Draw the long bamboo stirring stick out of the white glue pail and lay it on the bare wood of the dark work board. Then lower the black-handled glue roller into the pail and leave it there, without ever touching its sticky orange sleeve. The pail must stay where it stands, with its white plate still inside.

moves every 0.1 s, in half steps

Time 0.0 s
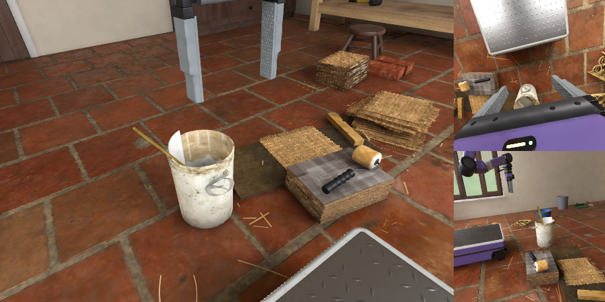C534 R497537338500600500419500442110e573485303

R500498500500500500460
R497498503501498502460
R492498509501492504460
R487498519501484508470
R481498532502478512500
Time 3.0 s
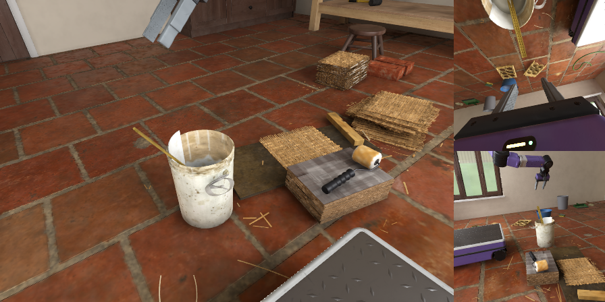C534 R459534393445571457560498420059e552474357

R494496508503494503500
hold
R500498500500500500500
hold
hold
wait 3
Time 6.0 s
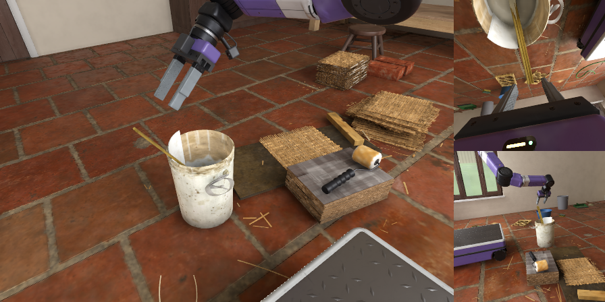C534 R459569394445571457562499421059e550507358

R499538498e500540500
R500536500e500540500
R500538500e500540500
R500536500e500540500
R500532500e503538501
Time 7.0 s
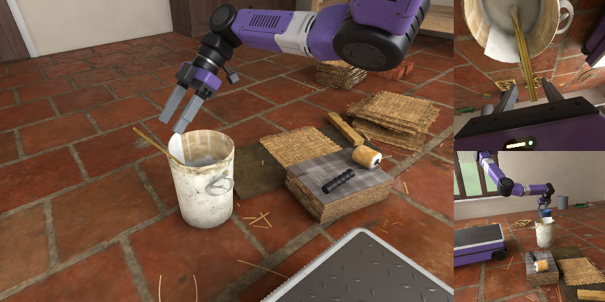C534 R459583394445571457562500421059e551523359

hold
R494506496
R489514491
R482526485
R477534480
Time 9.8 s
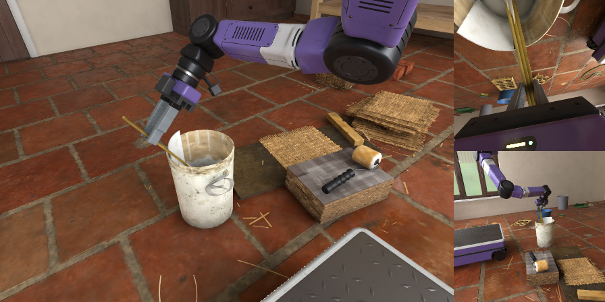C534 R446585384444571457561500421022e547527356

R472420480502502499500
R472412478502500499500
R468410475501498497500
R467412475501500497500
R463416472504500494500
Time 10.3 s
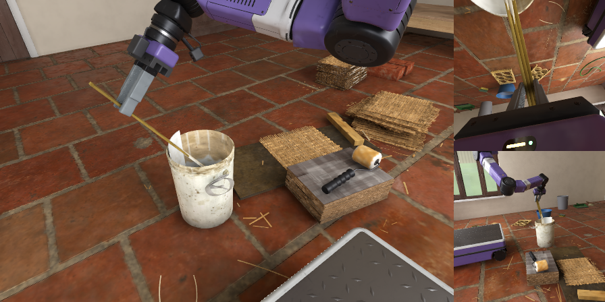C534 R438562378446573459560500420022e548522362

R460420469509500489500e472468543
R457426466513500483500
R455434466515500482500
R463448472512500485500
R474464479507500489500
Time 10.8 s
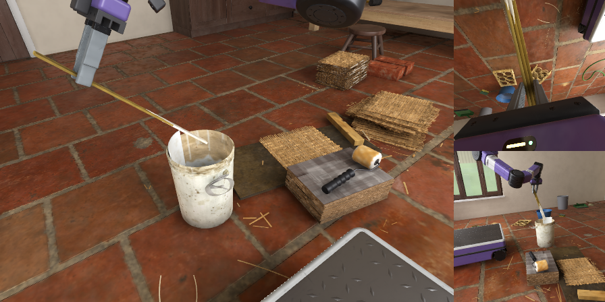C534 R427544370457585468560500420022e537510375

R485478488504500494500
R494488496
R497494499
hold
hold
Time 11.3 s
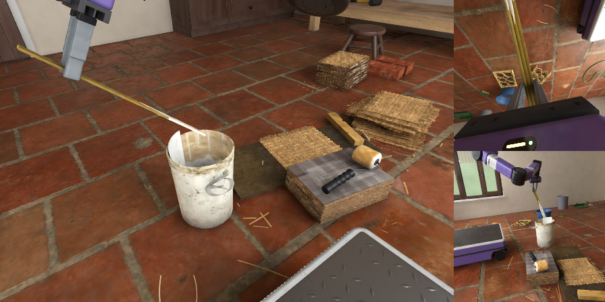C534 R425541368459586470560500420022e534507378

hold
R513504500503494497500
R527512499504488494500
R549522501508480493500
R564530502512472492500
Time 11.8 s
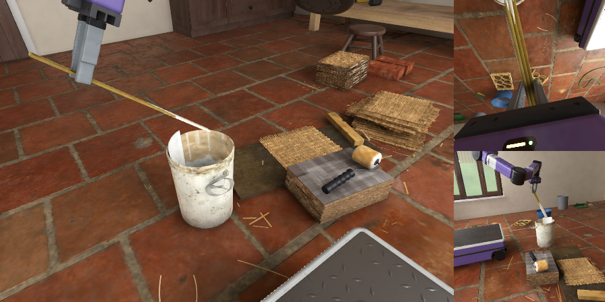C534 R431544368465588469567501426022e536506378

R575534503513468489500
R577536502513468489500
R578536501513466489500
R578536501513466489500
R577538504515466489500
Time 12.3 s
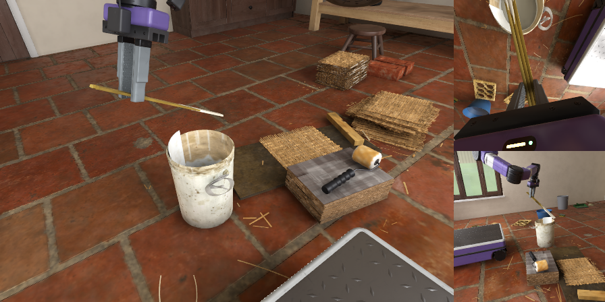C534 R452555369482594473587502450022e547504376

R578540508513468489500
R580548513512470492500
R582554519513474494500
R583560523513476496500
R582562526514474498500
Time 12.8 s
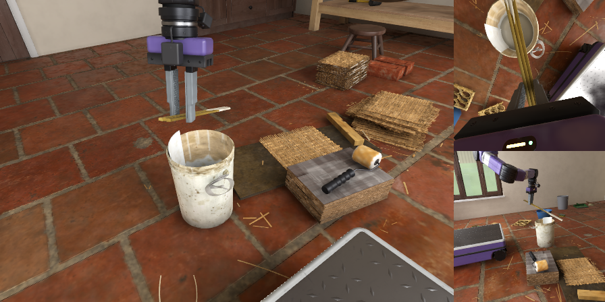C534 R474569373494598481597501476022e562502371

R583564527512474498500
R585564527512476498500
R585564527513476500500
R583564527513476500500
R583564527514476498500
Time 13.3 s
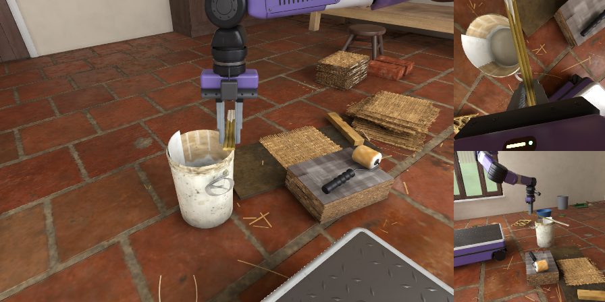C534 R497588381498600492600502500022e577501361

R583564527514476498500
R575568528512480498500
R564572529513484500500
R547582529513488500500
R531592530513494500500
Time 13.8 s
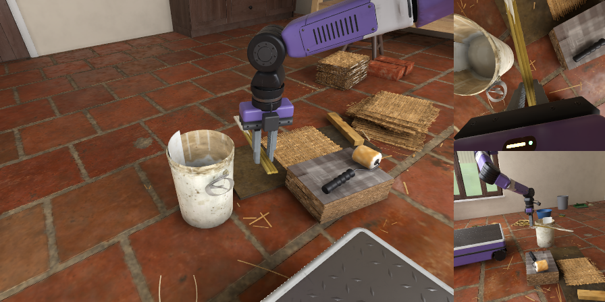C534 R515608389499600503598500518022e584502353

R521598531513496502500
R517598532513498502500
R515598533513500502500
R515598533511500503500
R514598529511498503500
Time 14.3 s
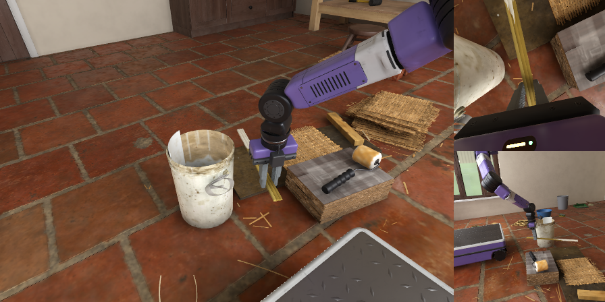C534 R521636397497599513598500520022e575515349

R513594525511500503500
R508586516509500501500
R503576509507500502500e448546488
R499564504e450540489
R499550503
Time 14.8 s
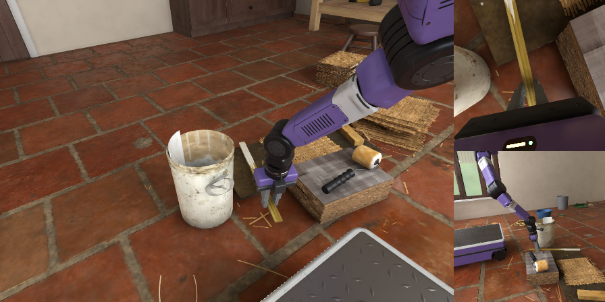C534 R523660401495598519598500521022e561527347

R500532500
R500518500
hold
R500500500
hold
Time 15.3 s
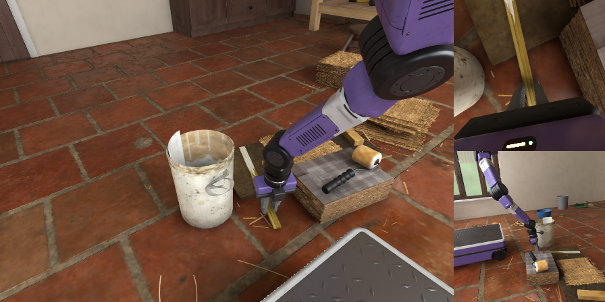C534 R523665401496598520598500521022e556530347

hold
R500498500500500500533
hold
hold
hold
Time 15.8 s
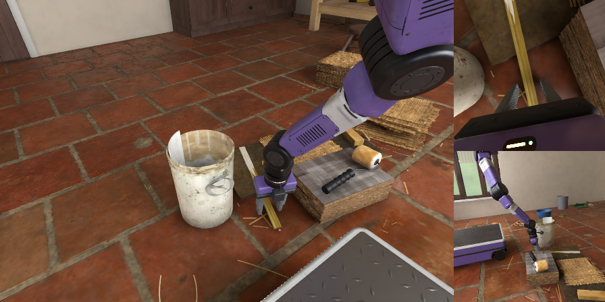C534 R523665401496598520598500521055e556530347

hold
hold
hold
R500484500
R500470500
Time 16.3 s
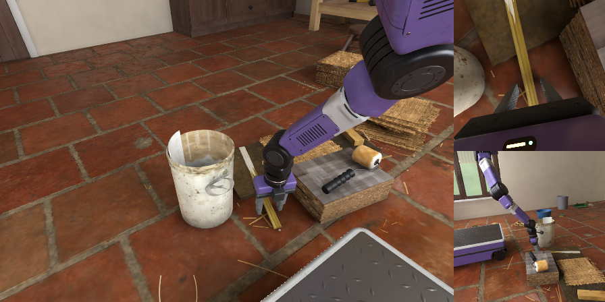C534 R523664401495598520598500521055e557529347

R504450501500504500500
R508436499500508500500
R521432499502518499500
R529438499502526499500
R534440499500532500500
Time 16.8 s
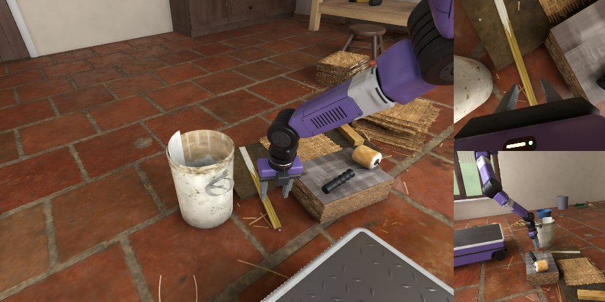C534 R526648401498598521600500508055e571523343

R538444500500536500500e537490467
R538450500502536499500e532496462
R540454499501536497500
R544466498501536497500
R546478498502536499500
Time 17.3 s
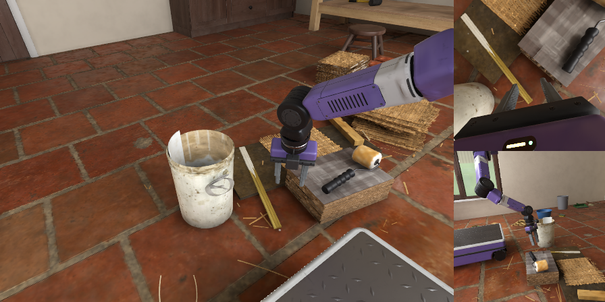C534 R537636401507597521597499474055e580521334

R547486497502536499500
R547488497502536499500
R547490497502536499500
R546490498502536499500
R547490497501536497500
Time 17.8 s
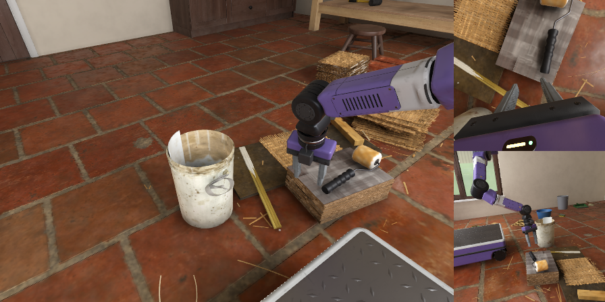C534 R550633400514597520582500443055e582523327

R547490497501536497500
R547490497502536499500
R546490498502534499500
R535492497502526499500
R525494498502520499500
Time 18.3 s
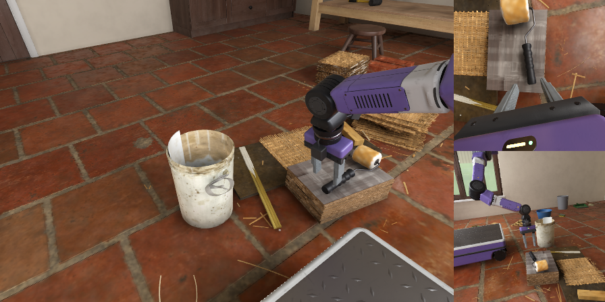C534 R562631400520597516561500421055e583524322

R515496499499512498500
R506498500
R503498501500502500500
hold
hold
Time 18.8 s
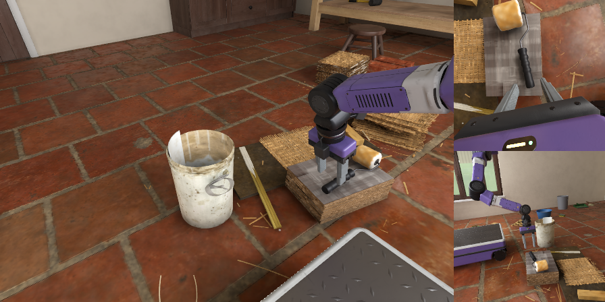C534 R565631400521597514556500417055e582524322

hold
hold
R500504500
R503514501
R506530504
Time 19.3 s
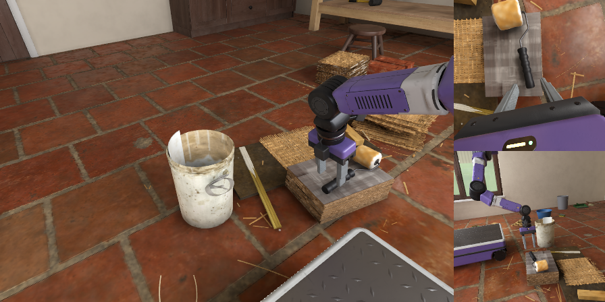C534 R565632400521597514556500417055e582525323

R509540508
R506544506
R506540506
R506528504
R505518503
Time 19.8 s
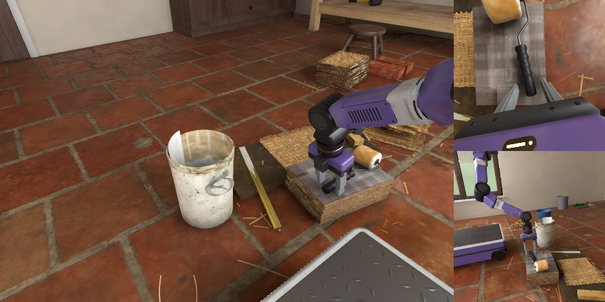C534 R567643402521597514556500417055e576528327

hold
hold
hold
R500498500
R500498500500500500460
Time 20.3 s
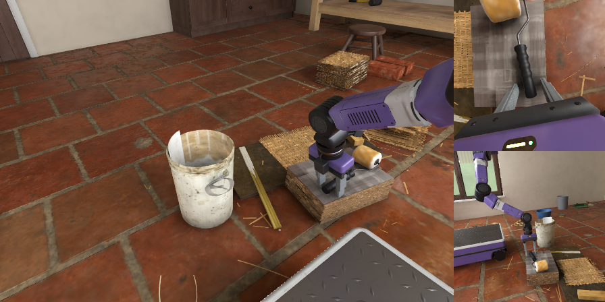C534 R567645402521597514556500417055e575528327

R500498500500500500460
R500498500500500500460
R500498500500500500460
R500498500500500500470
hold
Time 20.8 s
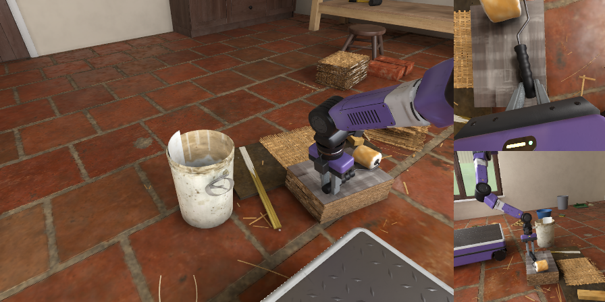C534 R567645402521597514556500417025e575528327

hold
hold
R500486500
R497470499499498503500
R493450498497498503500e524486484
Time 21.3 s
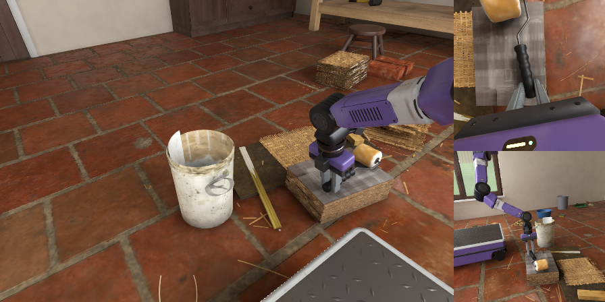C534 R567642402520597514556500417025e577527326

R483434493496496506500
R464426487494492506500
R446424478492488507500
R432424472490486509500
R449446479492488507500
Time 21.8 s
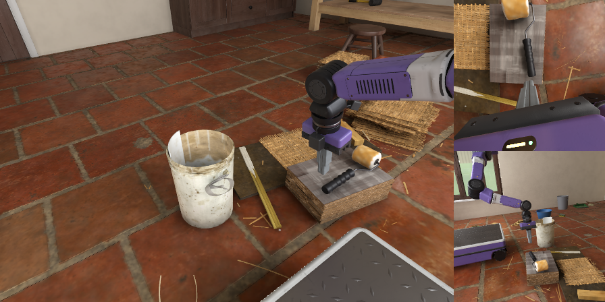C534 R556623397513599510563499422000e585521323

hold
hold
hold
R505504503502502499540
R514512504503504497540
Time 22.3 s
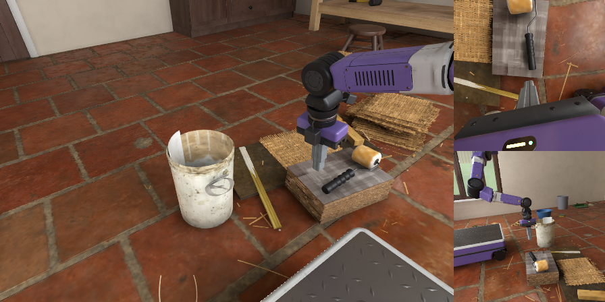C534 R553621397512599509565499424000e586521323

R523524505504506494540
R528532510506506494537
R531534511506508494500
R533536510506510494500
R531540511506508494500
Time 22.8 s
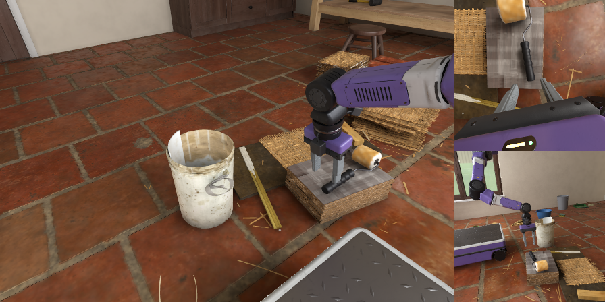C534 R561630399518598512559499419055e583524323

R529544511506506494500
R522548510
R515548508
R511538507
R508526504
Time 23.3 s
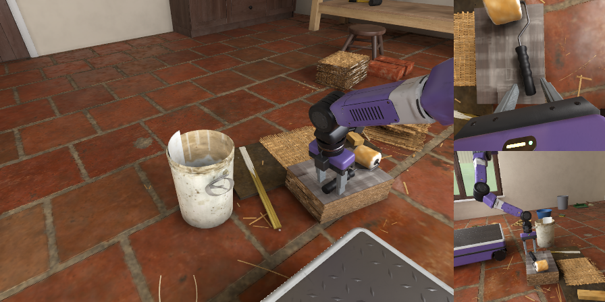C534 R567642402521597514557500418055e577528326

R503512501
hold
hold
hold
R502498499502502499460
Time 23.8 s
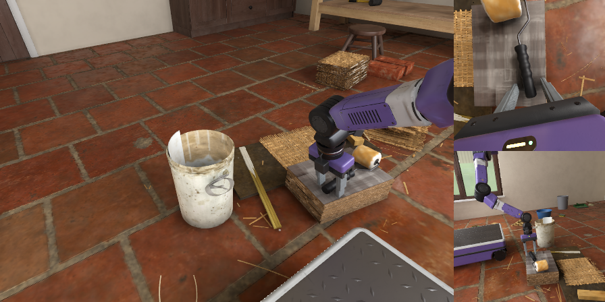C534 R567644402521597514557500418055e576528327

R500498500502502499460
R500498500500500500460
R500498500500498500467
hold
hold
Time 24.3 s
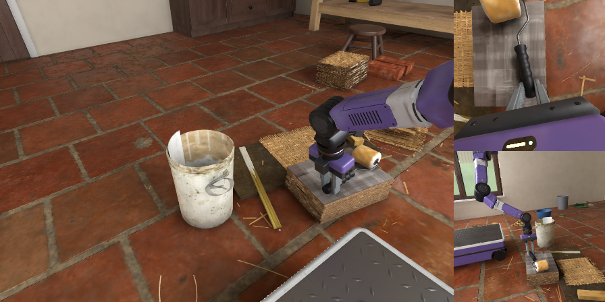C534 R567644402521597515557501418024e576528326

hold
hold
hold
hold
R499498503
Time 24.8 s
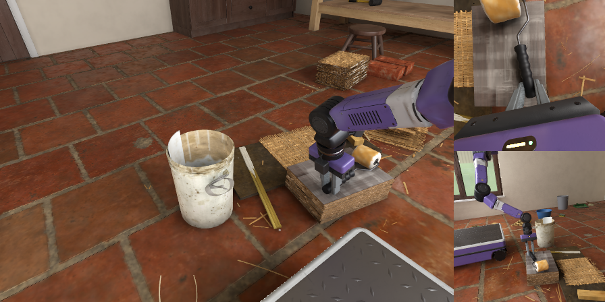C534 R567644402521597515557500418024e576528326

hold
hold
hold
R500486500498500501500
R499472498
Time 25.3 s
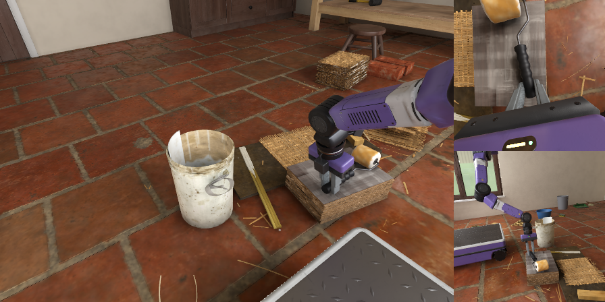C534 R567644402521597514557500418024e576528327

R495450497497498503500
R483434493496496506500
R464424487494492506500
R444422478492488507500
R432422474492486507500e522482491
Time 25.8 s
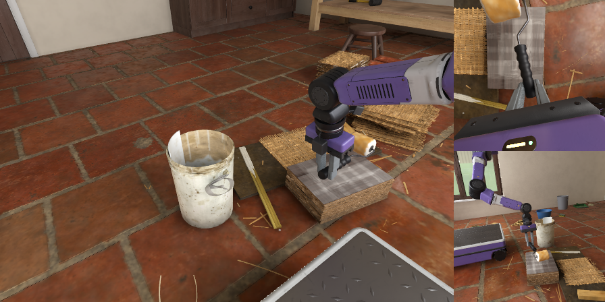C534 R559626399515598511561499421024e585522324

R427422471490484509500
R423422471490482509500
R423420471490482508500
R423420471490482508500
R423422471490482509500
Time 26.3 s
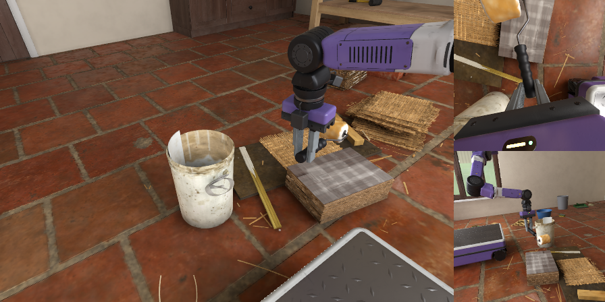C534 R539605391506600503573498432024e589517326

R423422471490482509500
R423420471490482509500
R425420470490484509500
R423424471490484508500
R420430474488480508500
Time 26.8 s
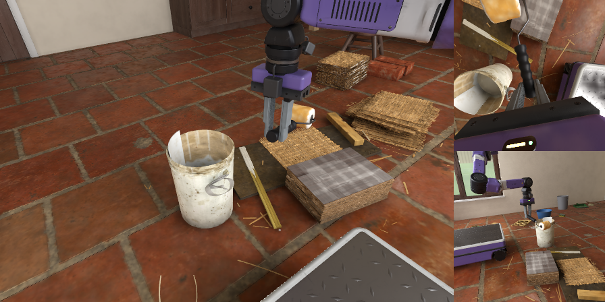C534 R518585383498600494583499445024e587514334

R418440476486478509500
R415452480484476508500
R412464483479472507500e451478588
R411468485477470508500e445472590
R413468486480472509500e436478580
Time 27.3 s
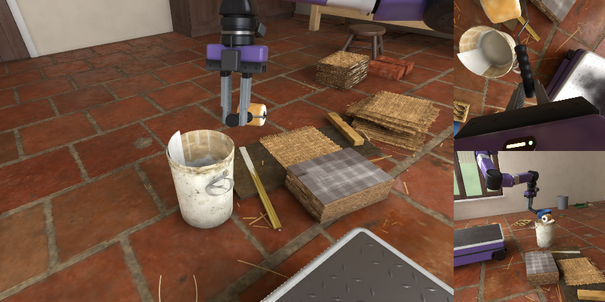C534 R495572377494597475595497468024e575510355

R413470485480472509500e434468581
R416470488479474507500e430468576
R432474491485478505500e437482552
R453480492489484506500e455494530
R473488496495492504500
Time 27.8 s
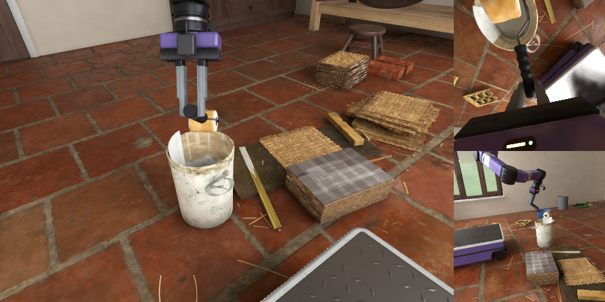C534 R475566374496590457599499490024e557504372

R487494498498498501500
hold
hold
hold
hold
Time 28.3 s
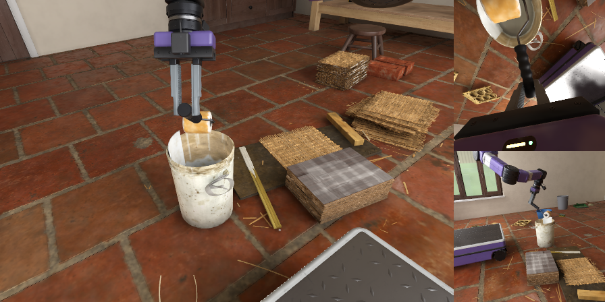C534 R474565373496590456600500491024e556504373

hold
R502496499
hold
hold
hold
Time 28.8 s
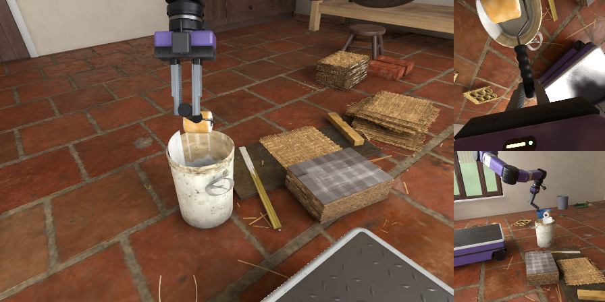C534 R474565373496590456600500491024e556504373

R501512504498498501500
R501530508494498502500
R501552516488500502500
R501570523484500501500
R502580525482500502500
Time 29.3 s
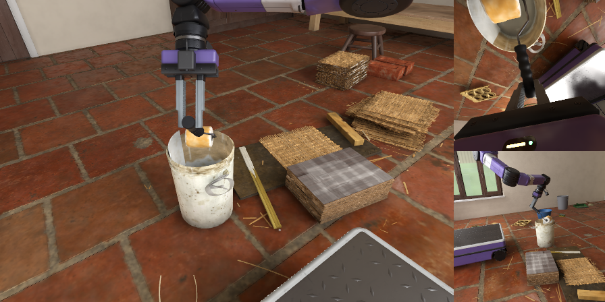C534 R474576377495585447600500492024e551508372

R502580527484500501500
R502576525485502501500
R503570522489502499500
R503558516494500500500
R502546512496500501500
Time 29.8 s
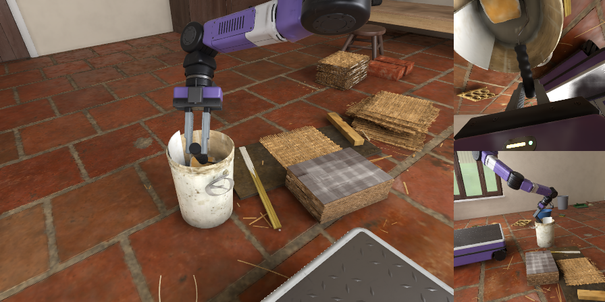C534 R475597383494576435600500491024e537514373

R501534508498500501500
R500522506
R501510504
hold
hold
